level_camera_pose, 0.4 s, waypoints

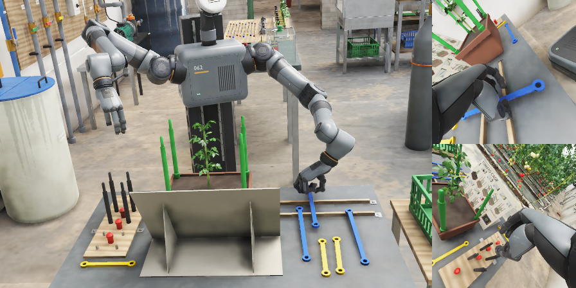R -371 565 1473, 0 100 2, 37 2 -93, 29, tips 17 24 123, 26 70 125, 6 70 124, -13 40 67. L 268 876 1478, 1 100 0, 99 -1 12, 14, tips 17 -25 107, 26 -67 108, 6 -44 75, -13 -40 66. Base. Camera 910, -3 40 91, 100 8 0
R407641618500600502537502407029t500500500i500500500m500500500r500500500 L567719620501600500599499512014t500500500i500500500m500500500r500500500 B500500500

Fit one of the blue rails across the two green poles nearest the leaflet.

R407641618500600502537502407030t500499500 L568724620500600500599500513007t500495500i500504500m500501500
